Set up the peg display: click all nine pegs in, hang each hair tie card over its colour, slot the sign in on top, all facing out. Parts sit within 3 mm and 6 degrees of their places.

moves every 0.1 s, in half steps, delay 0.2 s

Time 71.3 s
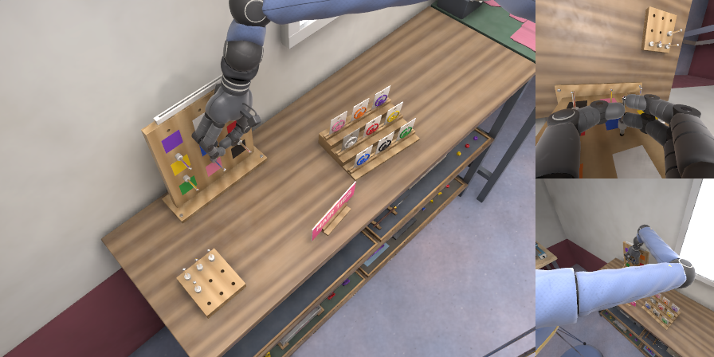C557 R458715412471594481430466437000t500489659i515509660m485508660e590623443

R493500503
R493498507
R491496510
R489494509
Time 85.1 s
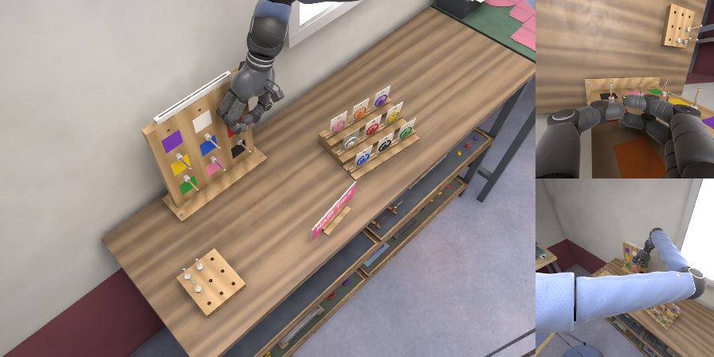C557 R471716430471594481429466438000t500489659i515509660m485509660e603624447

R498494503
R505492496
hold
R503492495
R503492495
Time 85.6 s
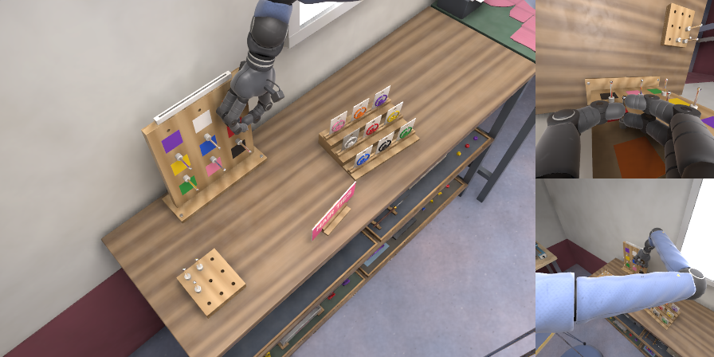C557 R471716430471594482429466438000t500489659i515509660m485509660e604624447

hold
hold
R502494497t500506496i500495497m500495497
R501494498t500500499i500499500m500499500
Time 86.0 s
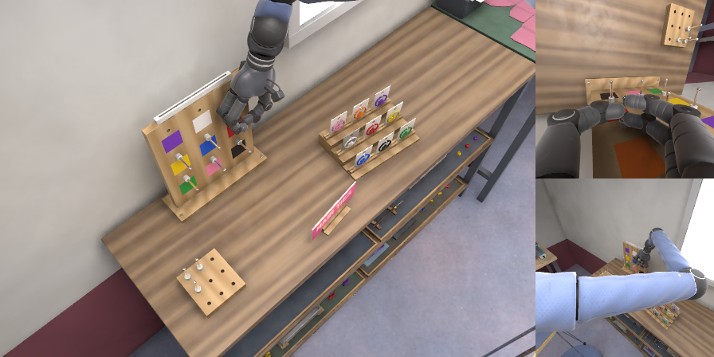C557 R471715430471594482429466438000t500489659i515509660m485509660e604624447

R502494497t500498500i500502500m500502500
R505492496t500497500i500503500m500503500
R511482495t500496500i500505500m500505500
R516470491497502501500t500493500i500507500m500508500
R525460473489510505500t500495500
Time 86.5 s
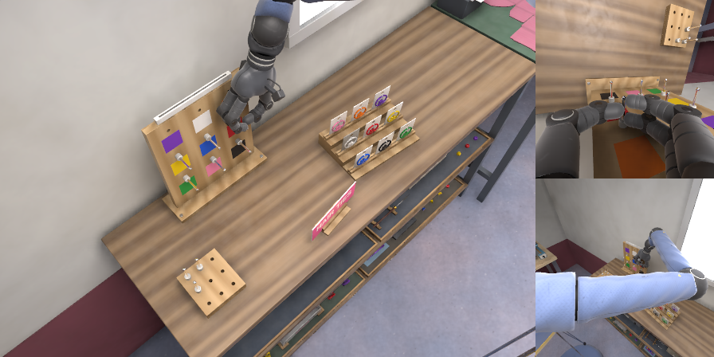C557 R472714430470594482429466438002t500486659i515511660m485511660e605623448

R530456448477522509500
R520466424460538516500e590534503
R504480408448550523500i500501500e598530501
R490498407446552524500e592522499
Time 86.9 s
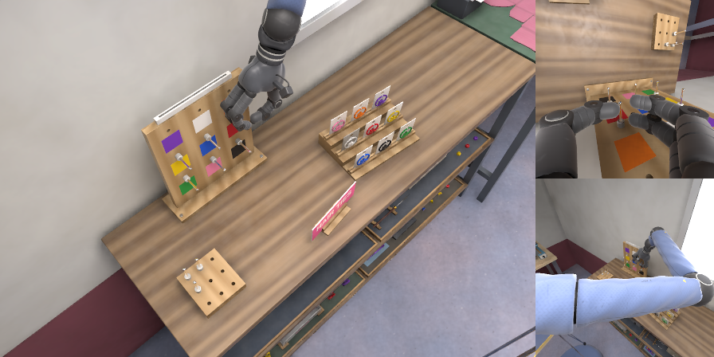C557 R476707423464590476425456451014t500481659i515517660m485518660e618625449

R483504411448548523500e577526494
R479514413451544522500e567552483
R479520416454544522500
R478522418457544521500
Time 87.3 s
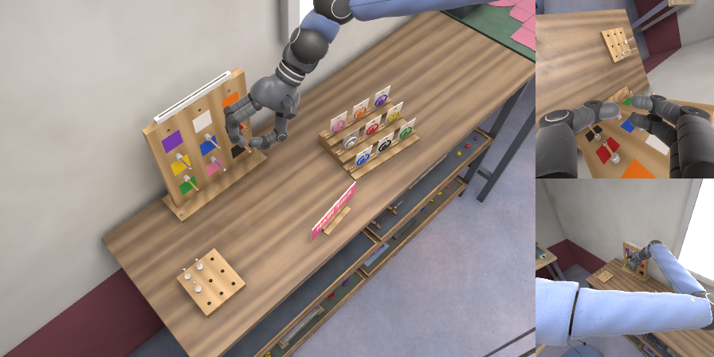C557 R473706404440571463424435499015t500481659i515518660m485518660e634632448

R478524418457544521500
R477530417456544523500
R476534414456544523500e530612434
R475536416457544521500
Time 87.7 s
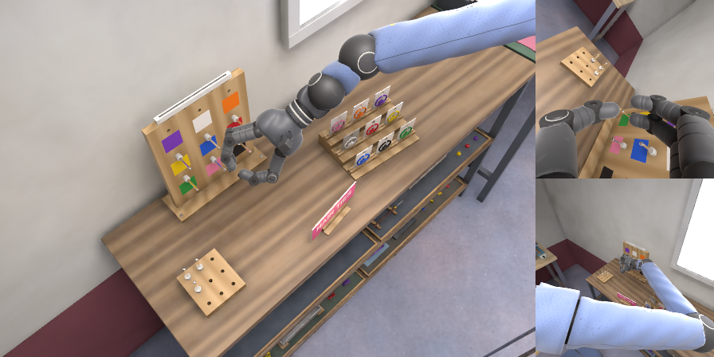C557 R468710388421551466439433542015t500481659i515518660m485518661e643651438

R473538412457544521500
R473542412457544521500
R474544410457546521500
R474548410458546520500e487636354
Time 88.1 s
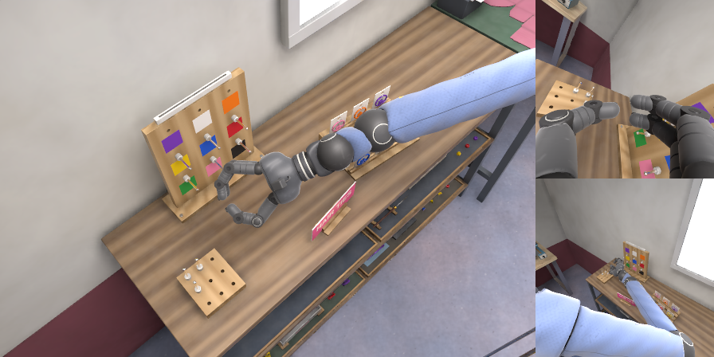C557 R462717371407530480466445576015t500481659i515518660m485518661e645676421

R475550411458546520500e467614362
R477550417461544519500e460602359
R480550419462542518500e457596348
R483546428466538515500e467586341
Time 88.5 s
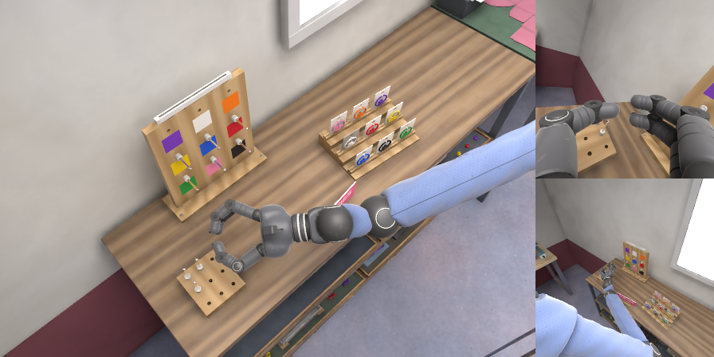C557 R457727354401515503498470595015t500481659i515518660m485518661e640700393

R486542438471534514500
R493534457479526510500
R498522474486518507500
R500512486492510504500
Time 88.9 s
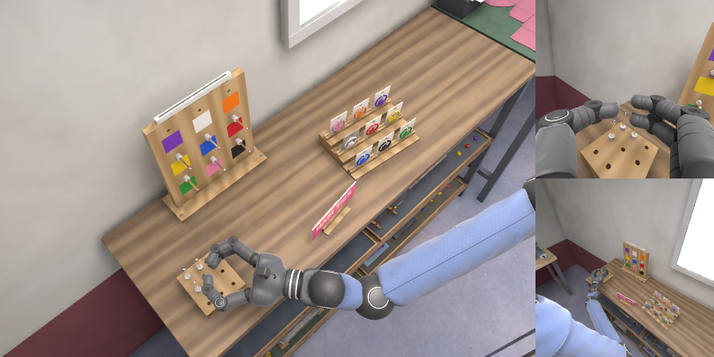C557 R453736341403508524524494597015t500481659i515518660m485518661e634714364

hold
hold
hold
hold
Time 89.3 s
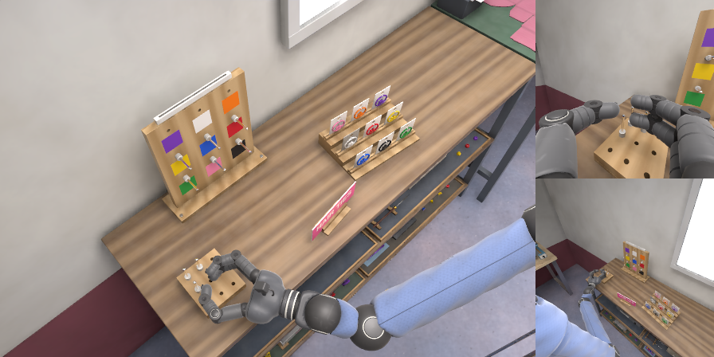C557 R453738340405507530530500595015t500481659i515518660m485518660e634716359

hold
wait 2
R498512499
R497528501500502500500
R493542500
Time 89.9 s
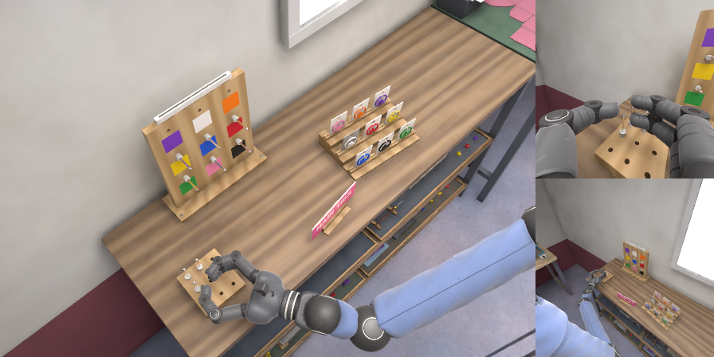C557 R453739340405507530530500595015t500481659i515518660m485518660e633716358

R487550501e482504490
R477548506e471502493
R467538509e465502491
R467522509e468500493
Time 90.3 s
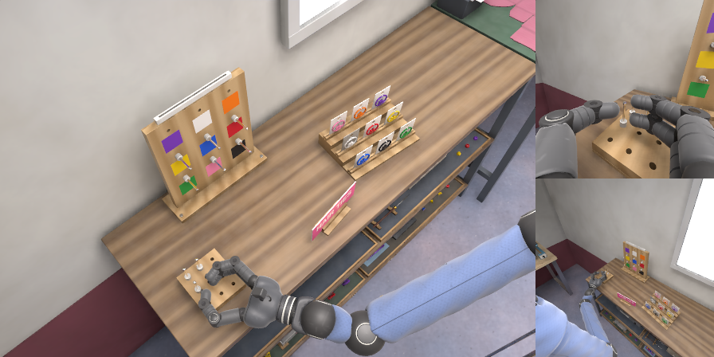C557 R450749341405506531531500595015t500481659i515518660m485518660e630717355

R474508507e475500498
R486500503e487498501
Re496500502
hold
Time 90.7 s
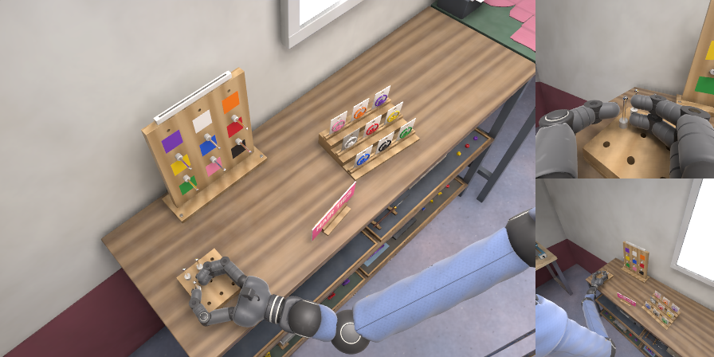C557 R445752342405506531531500595015t500481659i515518660m485518660e624717354

hold
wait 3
Rt500506499i500495500m500494499
R499498497
Rt500505500i500495500m500495500
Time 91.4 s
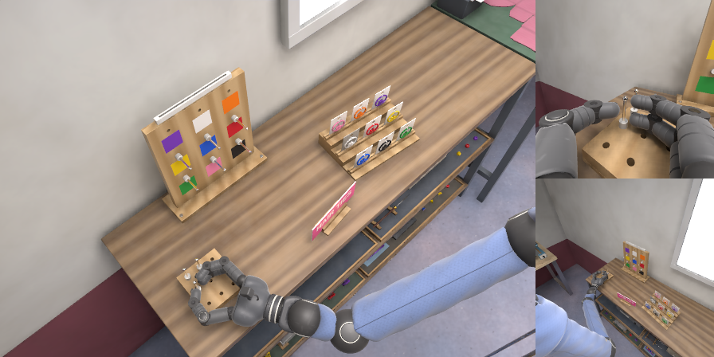C557 R445752342405507531531500595014t500481659i515518660m485518660e625718354

Rt500503500i500495500m500495500
Rt500503500i500495500m500495500
Rt500503500i500495500m500495500
Rt500504500i500496500
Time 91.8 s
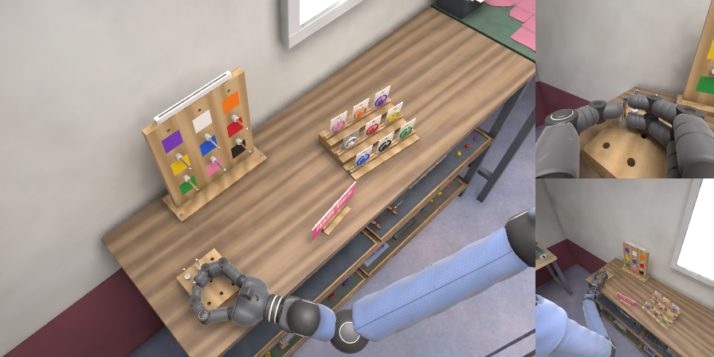C557 R445752342405507531531500595001t500487659i515511660m485511660e624718354

Rt500501498i500499499m500499499
Rt500506495i500495496m500496496
Rt500510492i500492494m500492494
Rt500511492
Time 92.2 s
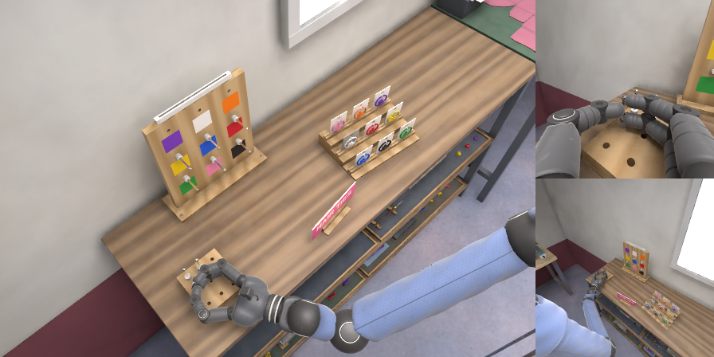C557 R445752342405507531531500595000t500488659i515509660m485509660e624718354

Rt500512492i500491495m500491495
hold
hold
R501482498
R501464498501500498500
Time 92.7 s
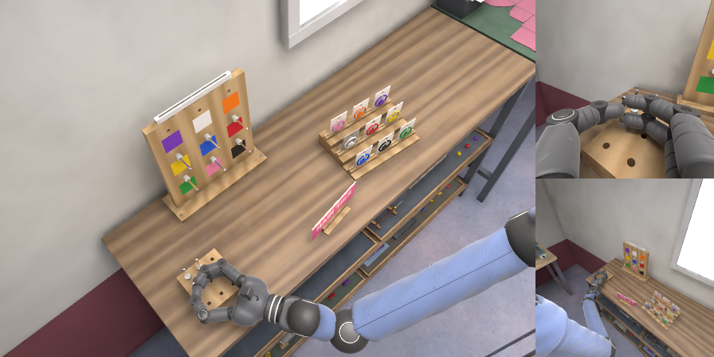C557 R445752342405507531531500595000t500488659i515509660m485509659e624718354

R511444498511492495500e519484551
R524434497520480492500e535472588
R532432507531468487500e550458616
R533434508539460485500e548440641
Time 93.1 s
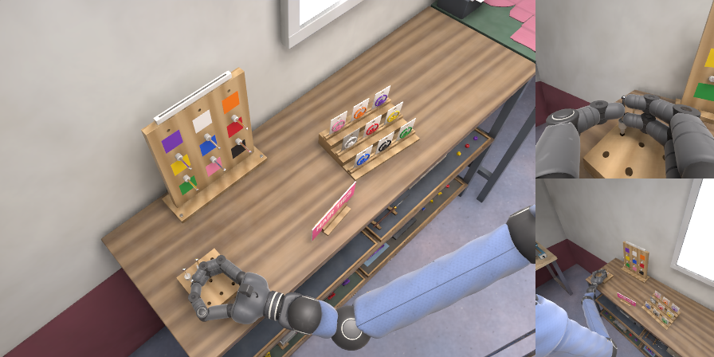C557 R446744342404508527527495596000t500488659i515509660m485508659e629715363

R533434512543456483500
R529434522547452481500
R525436527549448477500
R519440532548450479500
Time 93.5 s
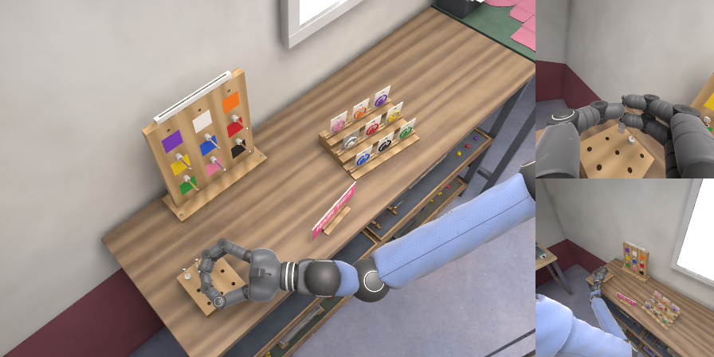C557 R453731344401515504498467594000t500488659i515509660m485508659e636700393

R515446534545452480500e480372641
R510448538542454480500e470370627
R505450542542456480500
R501452542541456479500
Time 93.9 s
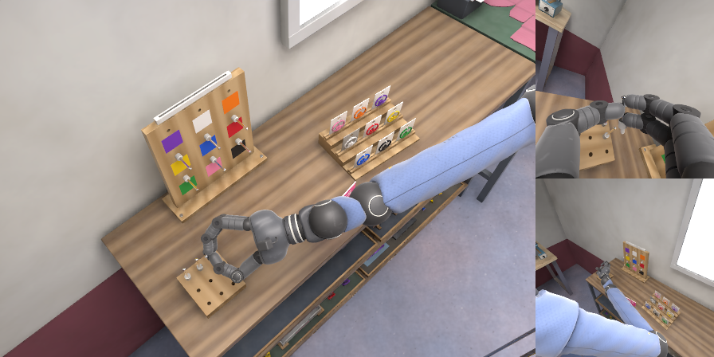C557 R457720351407531479464441572000t500488659i515509660m485508659e633676421

R498454542539458481500
R495454547539460481500
R491454549539460481500
R489454553538460480500
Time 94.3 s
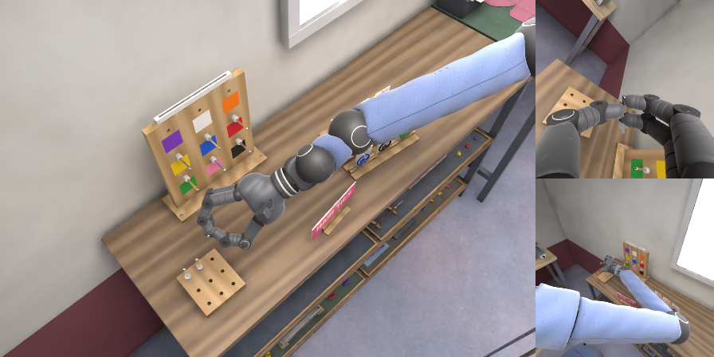C557 R458712359420550466440430538000t500488659i515509660m485508659e623654437

R486456553538460480500e414392538
R481456557541460479500
R478456562542460480500
R474454567543458479500
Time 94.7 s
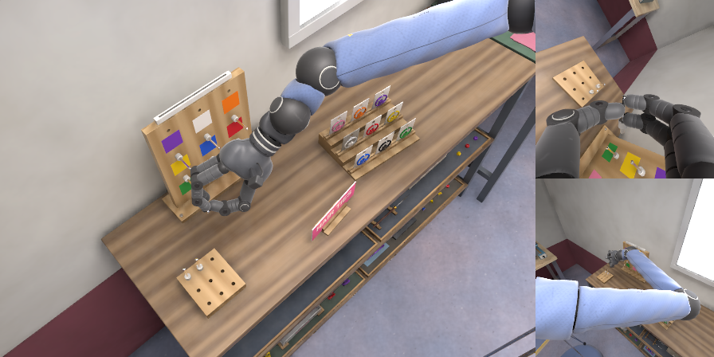C557 R455704371438569463426433500000t500488659i515509660m485508659e607633444

R469454571543456479500
R465456570542460480500
R466464561537466481500
R474474545529474486500e419430481
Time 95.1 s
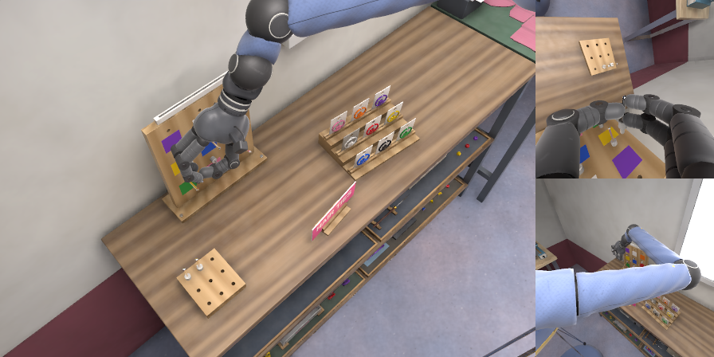C557 R450696386458586470425449459000t500488659i515509660m485508659e587613445

R483484529521482490500e441448484
R490490515514490493500e465470488
R495494504
hold
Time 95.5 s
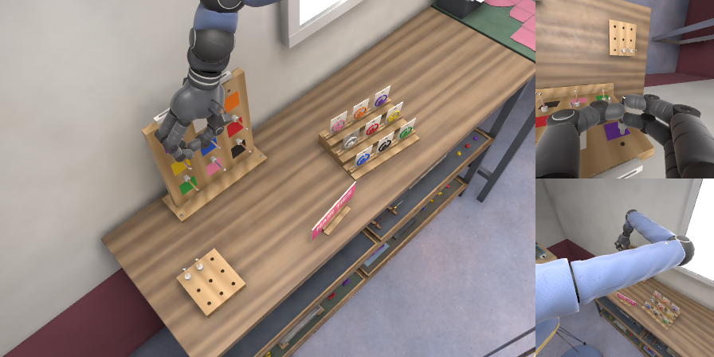C557 R446692395469593480430464439000t500489658i515509660m485508659e575602442

hold
R499496497500500500500m500492496
hold
hold
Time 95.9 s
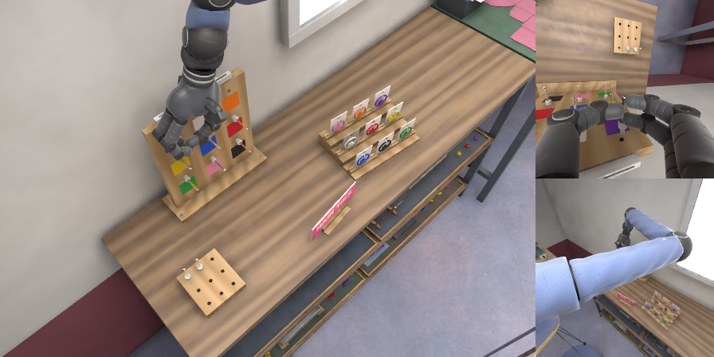C557 R445692396471594482430466437000t500489658i515509660m485508660e574602442

R502498497
hold
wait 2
R495498504
R488500511
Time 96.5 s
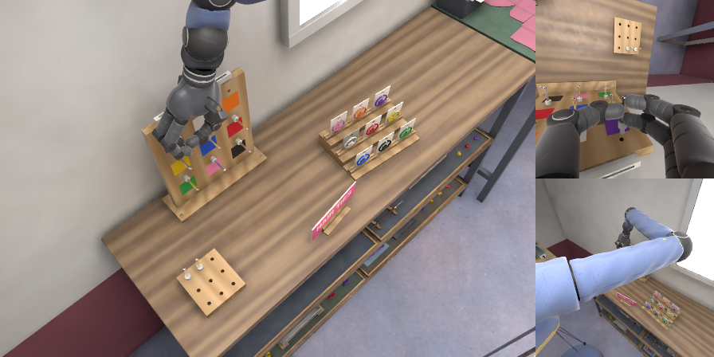C557 R445692396471594481430466438000t500489659i515509660m485508660e574602442

R485502512
R488504507
R491504503
R493502503
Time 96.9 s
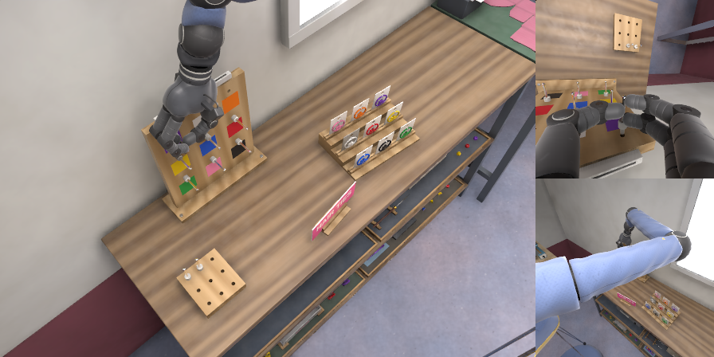C557 R443693398471594481430466438000t500489659i515509660m485508660e572602441

R494500501
R494500501
R493498507
R491498510
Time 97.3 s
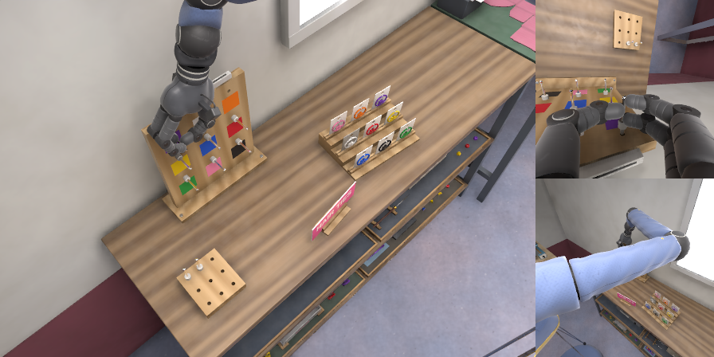C557 R441693399471594481430466437000t500489658i515509660m485508660e571602440

R489498512
R488496514
R487494515500500500500
R485494519
